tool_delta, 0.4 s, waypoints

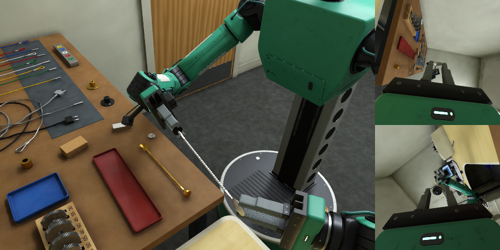R -24 441 521, 49 0 -87, 33 93 19, 36. L 106 441 304, -94 0 34, 0 -100 -1, 23. Camera 651, 0 64 77, 100 -1 0

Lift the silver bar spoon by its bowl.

R500500501500500396500 L500500500500500500478
